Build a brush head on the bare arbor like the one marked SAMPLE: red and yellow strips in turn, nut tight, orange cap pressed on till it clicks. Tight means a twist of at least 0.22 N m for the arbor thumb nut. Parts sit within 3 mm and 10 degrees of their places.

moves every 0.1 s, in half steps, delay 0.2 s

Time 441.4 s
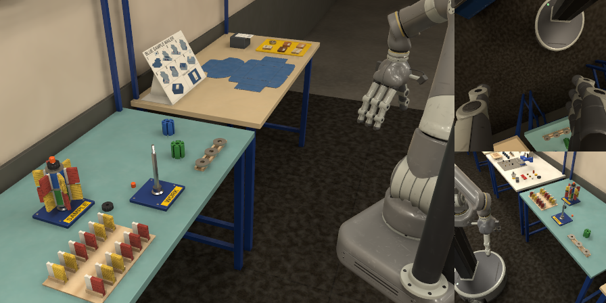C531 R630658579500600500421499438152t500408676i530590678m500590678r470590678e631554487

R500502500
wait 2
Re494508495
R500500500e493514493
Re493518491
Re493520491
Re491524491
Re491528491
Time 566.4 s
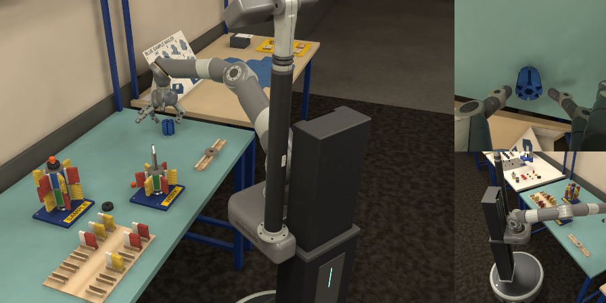C531 R433730706498597526400497503071t500451676i530625656m500546678r470623658e514652631

hold
R500502500
hold
Rt500504500m500496500
Rt500505500m500495500
Rm500495500
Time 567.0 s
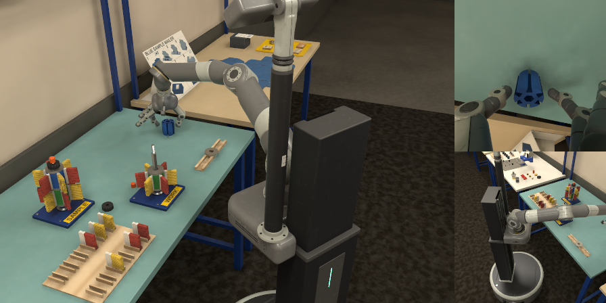C531 R433733706498597526400497503071t500451676i530625656m500546678r470623658e514653631

Rt500505500m500495500
Rt500505500m500495500
Rt500505500m500495500
Rt500500501m500495500
Rt500499500m500495500
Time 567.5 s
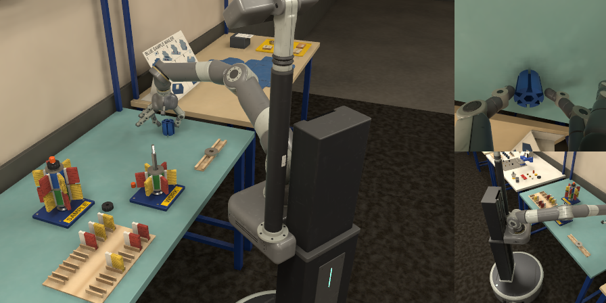C531 R433733706498597526400497503056t500458676i530625656m500538678r470623658e514653631

Rt500501500m500499500
Rt500508499i500497503m500490498r500499500
Rt500516497i500493506m500479494r500496503
Rt500521495i500493506m500471491r500493506
R500500500i500492506m500472491r500494505
R500486498t500521494i500492506m500470490r500495504
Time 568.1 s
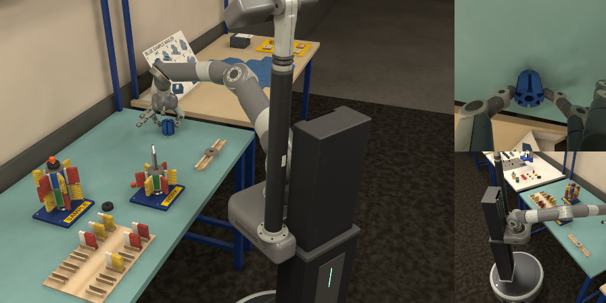C531 R433733706498597526400497503050t500460676i530621660m500534678r470617664e514653631

R501470490t500521495i500492506r500495503
R501456464500502500500i500492505r500496503
R504450438500504500500i500492505r500497502e528442481
R504444414500504500500i500492505r500495503e535430473
R503440402500506500500i500492505r500498501e533426465
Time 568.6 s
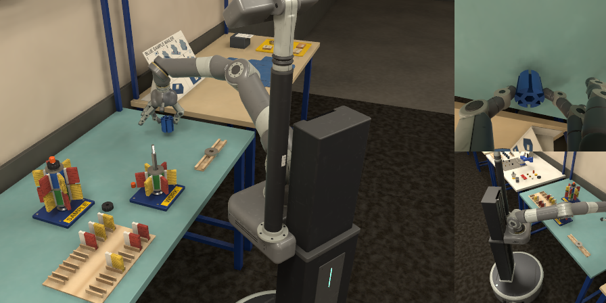C531 R433726701498596526400497504049t500461676i530609669m500534678r470610669e516648630

R504438394498506500500i500493504r500498501
R504440392498506498500r500497502
R504440394498508498500
R504442392498508500500e519442452
R506444392498508500500i500498500r500499500e519448450
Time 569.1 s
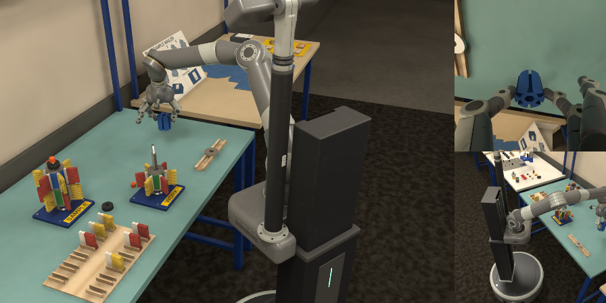C531 R434709673499596527400497509049t500461676i530599675m500534678r470605672e525628619

R504444392498508500500e513450445
R502444392498508498500i500498501e510452443
R504444392498508498500i500498501r500497501e508456442
R504442394498508500500
R504440394498510500500r500495502
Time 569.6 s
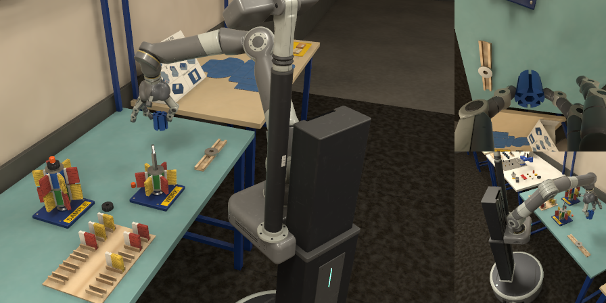C531 R436691641501596527402496517049t500461676i530596676m500534678r470602673e531610601

R502440392496510498500r500495502
R502440392496510498500
R502442392498512500500e503474444
R505450390500514500500e501480448
R504468392498512498500
